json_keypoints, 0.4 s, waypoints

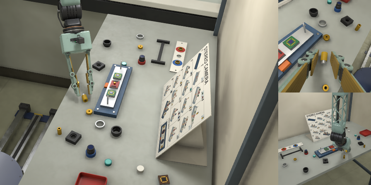R 524 232 846, 32 -56 -76, -86 -50 0, 38. Base. Camera 889 -829 1851, -9 74 -67, 98 19 8
{"arm": {"points": [485.0, 299.7, 937.8, 548.9, 247.0, 846.3, 498.7, 217.7, 846.5]}, "base": [0.0, 0.0, 0.000]}

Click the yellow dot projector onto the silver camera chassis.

{"arm": {"points": [484.7, 299.7, 921.6, 548.9, 247.2, 830.1, 498.7, 217.8, 830.2]}}
